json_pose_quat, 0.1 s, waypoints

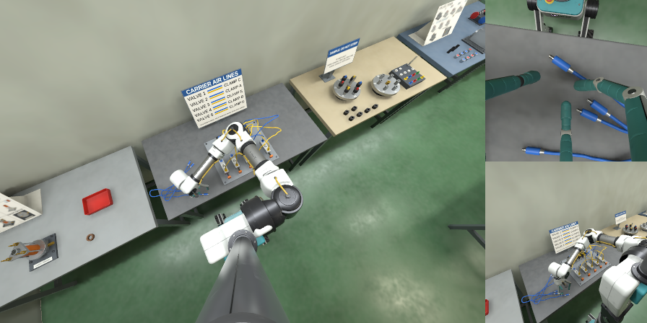R 352 119 40, -5 -11 -99, 37 92 -12, 44, tips 0 -47 200, 17 9 200, -17 10 200. Base. Head -28 69. Camera 26 -28 1141, 32 -17 -93, -46 -89 0
{"arm": {"position": [0.352, 0.119, 0.040], "rotation": [0.012, -0.191, -0.980, 0.059], "gripper": 0.044, "thumb": [0.000, -0.047, 0.200], "index": [0.017, 0.009, 0.200], "middle": [-0.017, 0.010, 0.200]}, "base": [0.000, 0.000, 0.000], "head": [-0.482, 1.200]}

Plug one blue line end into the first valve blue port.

{"arm": {"position": [0.362, 0.117, 0.043], "rotation": [0.007, -0.191, -0.981, 0.032], "gripper": 0.045}, "head": [-0.478, 1.200]}
